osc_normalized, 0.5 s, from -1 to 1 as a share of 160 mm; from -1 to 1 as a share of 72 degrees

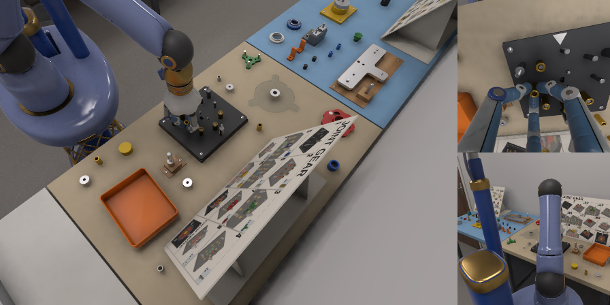R 405 298 904, -2 -2 -100, 45 89 -2, 10, tips 0 -12 146, 12 7 145, -11 7 146. Base. Camera 810 146 1517, -38 29 -88, 56 83 3

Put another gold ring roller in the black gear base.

[-0.001, -0.001, -0.050, 0.000, 0.000, 0.000, 1.00, 0.000, 0.000, 0.000, 0.014, 0.012, 0.016, -0.017, 0.008, 0.012, 0.000, 0.000, 0.000]
